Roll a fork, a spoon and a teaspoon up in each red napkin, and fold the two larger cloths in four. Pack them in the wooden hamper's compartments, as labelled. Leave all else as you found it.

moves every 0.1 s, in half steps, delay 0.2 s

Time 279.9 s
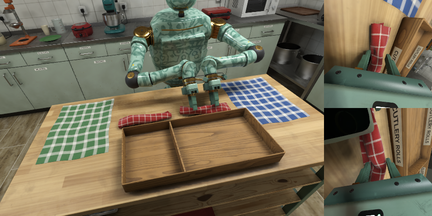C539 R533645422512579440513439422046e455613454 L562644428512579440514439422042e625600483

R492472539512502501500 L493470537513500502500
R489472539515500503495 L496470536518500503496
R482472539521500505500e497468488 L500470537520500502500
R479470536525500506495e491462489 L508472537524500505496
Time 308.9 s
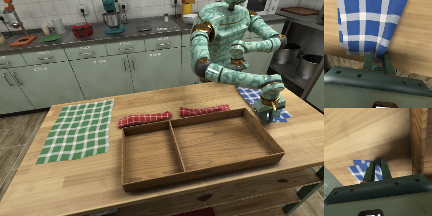C539 R617647399527596506404527494018e545594440 L611647492517598503402517493026e670597514

R495466504496500519504 L497470500499500509503
R505470506496496519500 L499470502499500509500
R516478509497492515504 L505474504497498510500
R533484512496492512500 L520480507497496510500
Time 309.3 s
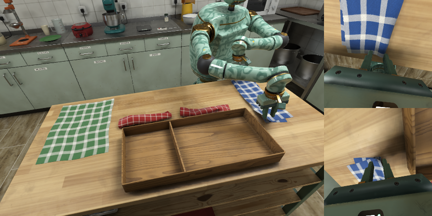C539 R616641399515599502401515493025e547590439 L610641492511599502401511493031e672594514

R548486512496492512504 L532484511499496509505
R556490515496492512500 L539488514500496507500
R557494517497492510500 L544492514500494507500e550512526
R554496514497494508500 L541496515
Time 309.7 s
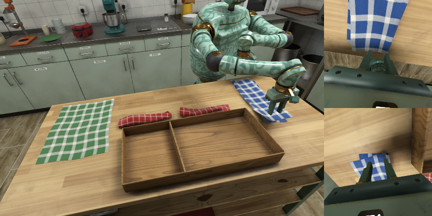C539 R624637401505600501401505486033e558587439 L615637494504600501401504490036e679594516

R549500513495496504500 L538500515500498503500
R547504514493498500500 L535504513
R547508514494500498503 L535508513500500500500
R543510512494500498500 L533510512
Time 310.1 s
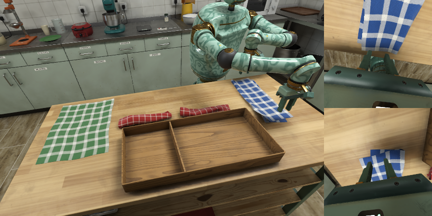C539 R636637404500600498402500482033e572585441 L624637497500600501401500488036e689596522

R539512511 L529512511
R529510508496500499500 L523510509
R520506507 L515508506
R511502505 L506504505
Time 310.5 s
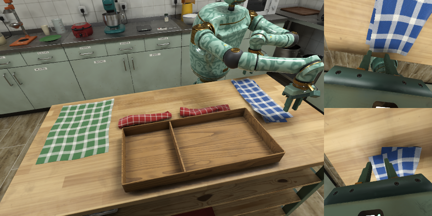C539 R645640407501600494402500482036e580586444 L631639499500600500401500488036e696598527

hold
hold
hold
R498510499503502500500 L499512502
R498524499504502501500 L498524503e495528506
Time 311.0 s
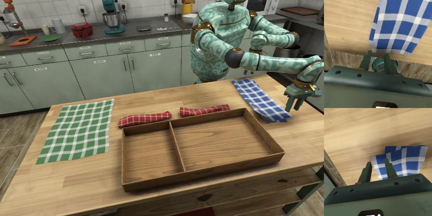C539 R647641407501600493402500482036e582587445 L633640500500600501401500488036e698599529

R497528500504502501500 L498528503e496534509
R497528500506502499500 L498526503
R497526500506502499500 L498526506
R497524500504500501500 L498524506
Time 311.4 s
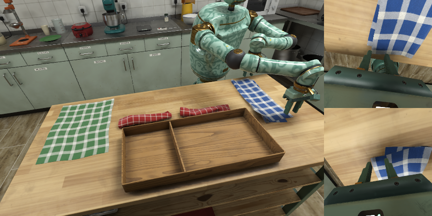C539 R647645407501600496401500484036e583589446 L633644500500600501401500488036e697604530

R499514502503500502500 L498514503
R499504502 L499504502
hold
L500500500
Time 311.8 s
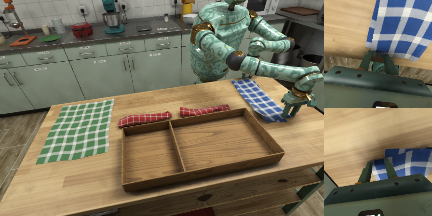C539 R646650407500600500401500484036e586591447 L632649501500600501401500488036e696608531

hold
R500502500 L500502500
R500504500 L499504502
R500504500501500498497 L499504502
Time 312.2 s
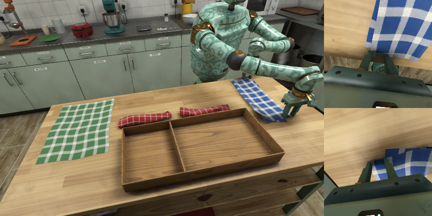C539 R646650407500600500401500484036e586591447 L632650501500600501401500488036e696608531

R500506500 L500506500
hold
R500506500500500500496 L500504500500500500492
hold
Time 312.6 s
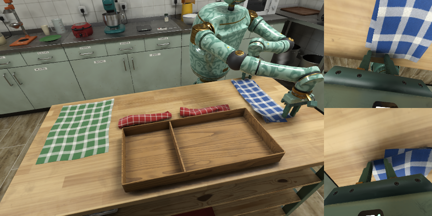C539 R646650407500600500401500484033e586591447 L632650501501600500401501488036e696608532

R500506500 L497506500500500500490
hold
L499504502500500500509
hold
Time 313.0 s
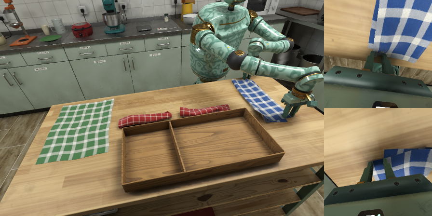C539 R646650407500600500401500484029e586591447 L632650501501600500401501488021e696608532

L500504500
L500504500502500501500
R500506500500500497495 L500504500502500501493
R497506500 L498506499
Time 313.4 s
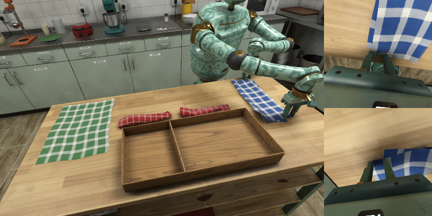C539 R646650407500600500401500484029e586591447 L632650501501600499401501488030e696608531

R496506499500500500492 L496506499500500500495
R496506499500500500496 L496504499
R496506499501500498497 L496504499502500501494
L493504500
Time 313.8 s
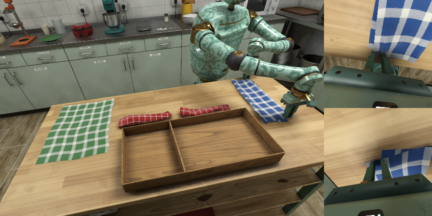C539 R646650407500600499401500484018e585591447 L632650501501600499401501488019e696608531

R496506499500500500495 L493506500500500500496
R493506500 L494504498
R493506500500500500497 L494504498502500501496
R492508497 L493506500
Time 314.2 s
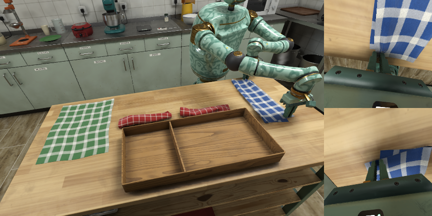C539 R645650407500600499401500484009e584591446 L631650500501600499401501488010e695608531

R494506498500500500495 L494506501
R493506500 L494504501
R494508498 L493504500
R494508498 L493506500500500500495
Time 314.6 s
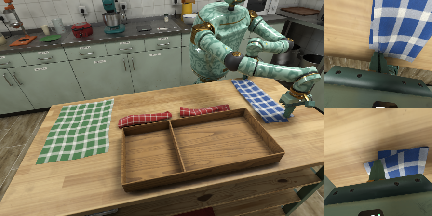C539 R644650407500600499401500484000e583591446 L630650500500600500401500487004e694608530

R494508498
hold
R496506499
hold
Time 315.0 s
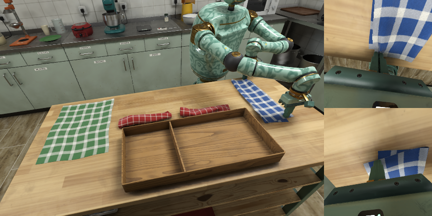C539 R643650407501600499401500484000e582592445 L629650500501600499401501487002e694608529

hold
R498500499502500501500
R497498500
hold
hold
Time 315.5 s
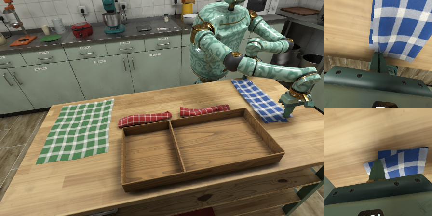C539 R643650407500600500401500484000e582591445 L629650500501600499401501487002e694608529

hold
R509498501502498501516
R519498501500498503532
R525498503
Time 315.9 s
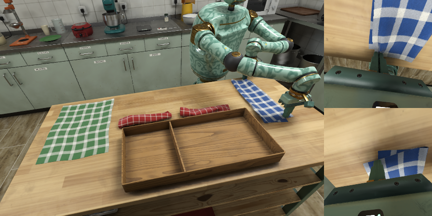C539 R643650407500600500401500484000e582591445 L629650500501600499401501487002e694608529

R522498504
R513498502
hold
hold
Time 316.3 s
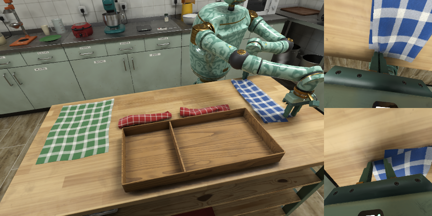C539 R648649407499600500401499484032e589590449 L629650500501600499401500487002e694608529

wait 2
R500502500
R500504500
R499506502
R499508502
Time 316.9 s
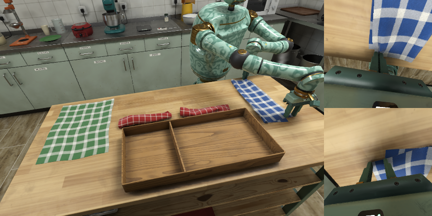C539 R648650407499600500401499484032e590590449 L629650500501600499401500487002e694608529

R500508500
R500510500
R500508500
hold
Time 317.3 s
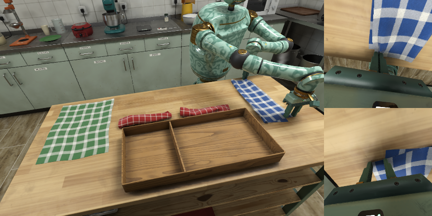C539 R648650407498600500401498483032e590591449 L629650500501600499401501487002e694608529

hold
R499508502500500500500
hold
R500506500
hold
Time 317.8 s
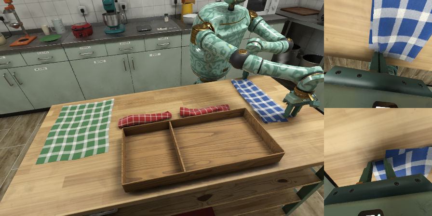C539 R648650407498600500401498483032e590591449 L629650500501600499401500487002e694608529

hold
hold
R499508502502500501500
R499508502500500503500
hold
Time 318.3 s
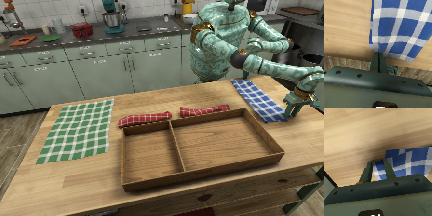C539 R648650407498600500401498483032e591590450 L629650500501600499401500487002e694608529

hold
hold
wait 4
R497506500500500503500
R497508500
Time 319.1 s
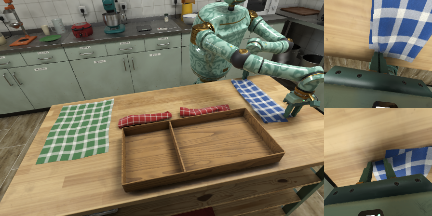C539 R648650407497600500401497483032e591590450 L629650500501600499401500487002e694608529

R497508500499500502493
R497510500
hold
hold
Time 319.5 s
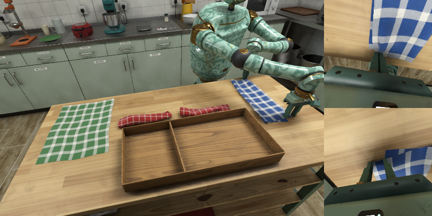C539 R648650407496600499402496483025e592590450 L629650500501600499401500487002e694608529

R497510500502500501496
R496510499
R496510499500502500495
hold
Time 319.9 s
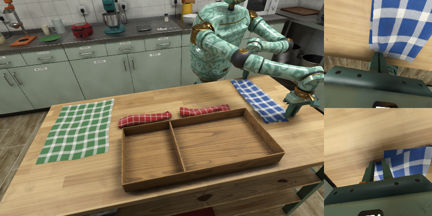C539 R648650407496600500402496483022e592590450 L629650500501600499401501487002e694608529

R496508499500500500495
R496510499
R496510499502500501496
hold
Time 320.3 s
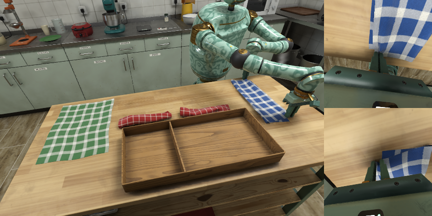C539 R647650407496600499401496484012e591590450 L629650500501600499401500487002e694608529

R497510500500500500497
R496508499
R497510500
R496510499
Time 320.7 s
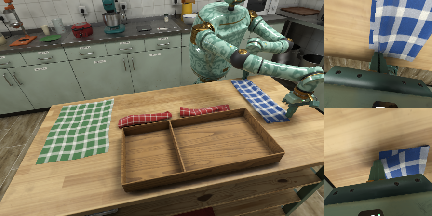C539 R646650407496600499401496484000e591590450 L629650500501600499401501487002e694608529

hold
R494510501
hold
hold
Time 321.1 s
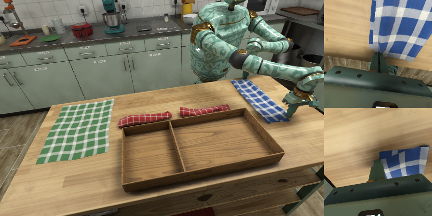C539 R646650407496600499401496484000e590591449 L629650500501600499401500487002e694608529

hold
R498498499501494498510
R497496500500488497521
R500492503501480496500
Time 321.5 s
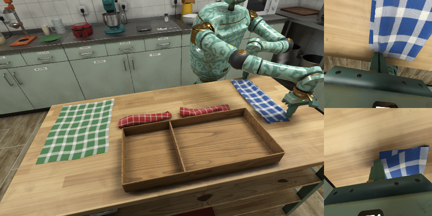C539 R646650407496600500402496483000e589591449 L629650500500600499401500487002e694608529

R502488504501474496505
R502490504501470496500
R499496504501466498505
R499498504500464500500
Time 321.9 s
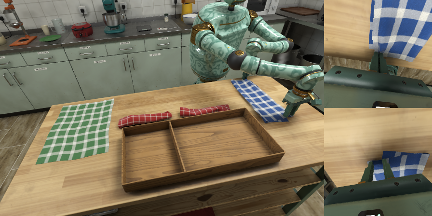C539 R646648407499600500406499467026e586591447 L629650500501600499401500487002e694608529

R503498507500464500504
R503498507500464500500
R503498507500464500505
R500498507500466500500
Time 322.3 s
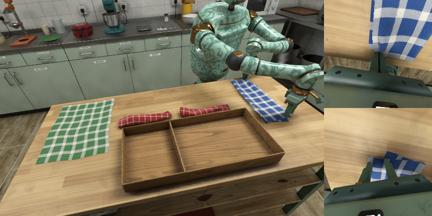C539 R647648408499600500418500442035e585591447 L629650500501600499401500487002e694608529

R500498507500466500505
R501500508500464500500
R504500508500464500504
R503500507498464499500
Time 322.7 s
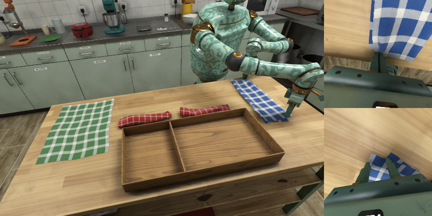C539 R647647410499600500437500423045e585592447 L629650500501600499401500487002e694608529

R501498508498464499505
R501498508500466500500
R501500508500466500504
R501500508500464500500
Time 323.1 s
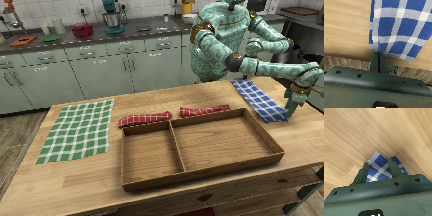C539 R647647412500600499461499408054e584593447 L629650500501600499401500487002e694608529

R501500506500464500500
R501502506500464500500
R501506506500466500500
R501508506500468500500
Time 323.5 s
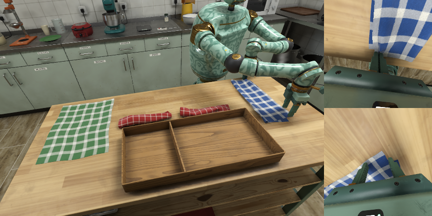C539 R648647413500600499487499401058e584594447 L629650500501600499401500487002e694608529

R501508506500472500500
R500508503500478500500
R500506503500484500500
hold
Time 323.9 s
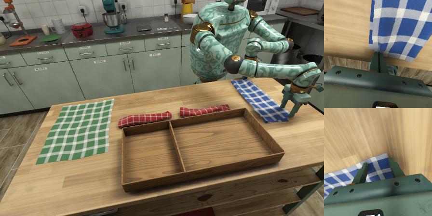C539 R648649414500600500510500401058e584596447 L629650500501600499401500487002e694608529

hold
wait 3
R503500502500498500500
R506500505
R507498507
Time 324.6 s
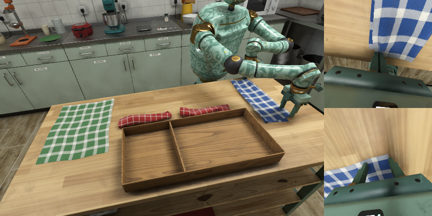C539 R648650414500600500515500401058e584596447 L629650500501600499401500487002e694608529

R505498506501500498500
hold
hold
hold
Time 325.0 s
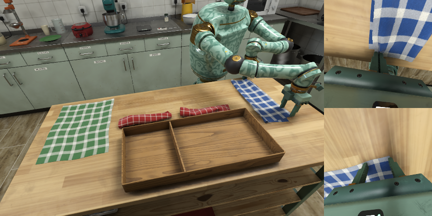C539 R650649416500600500516500401058e585596448 L629650500501600499401500487002e694608529

R500502500
R500506500
R500508500
R499508502
R499510502500500500500
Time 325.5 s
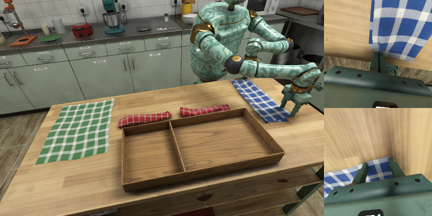C539 R650650416500600500516500401058e585597448 L629650500501600499401500487002e694608529

hold
R500508500
hold
hold
